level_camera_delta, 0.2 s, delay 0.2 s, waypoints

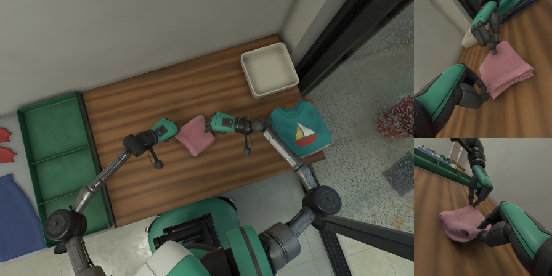R 6 1107 215, -49 87 -3, -85 -47 24, 0, tips 9 34 125, 18 52 126, 6 45 63, -10 43 56, -22 42 51. L -129 1112 203, 13 99 10, -76 16 -62, 0, tips 16 -39 123, 16 -55 124, 6 -45 63, -10 -43 56, -22 -42 51. Base. Camera 1164, 0 99 17, 100 0 0

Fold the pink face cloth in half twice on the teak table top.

R500500500499500501500t506513497i501487495m500500500r500499501l501499501 L496502498500500500500t500493498i501508497m500500500r500500500l500500500 B500499500
